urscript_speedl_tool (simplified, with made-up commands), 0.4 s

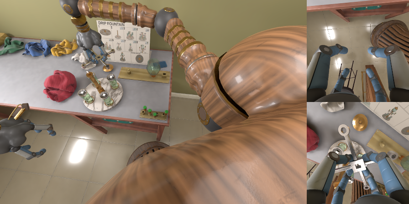R -350 522 597, 0 100 0, 93 0 -36, 42, tips 0 -30 179, 31 0 179, 0 31 178, -31 0 178. L -532 558 90, 0 100 0, 83 0 55, 90, tips 0 55 179, 55 0 179, 0 -55 179, -55 0 179. Base. Camera 1608, 0 89 47, 100 0 0

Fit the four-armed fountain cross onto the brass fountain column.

right: speedl(in_tool([-0.198, 0.003, -0.111, 0.00, 0.00, 0.00]), a=5)
right: rq_move(220)
right: set_thumb([0.000, 0.000, 0.000])
right: set_index([0.000, 0.000, 0.000])
right: set_middle([0.000, 0.000, 0.000])
right: set_ring([0.000, 0.000, 0.000])
left: speedl(in_tool([0.000, 0.000, 0.000, 0.00, 0.00, 0.00]), a=5)
left: rq_move(138)
left: set_thumb([0.000, 0.000, 0.000])
left: set_index([0.000, 0.000, 0.000])
left: set_middle([0.000, 0.000, 0.000])
left: set_ring([0.000, 0.000, 0.000])
set_base([0.000, 0.000, 0.000])
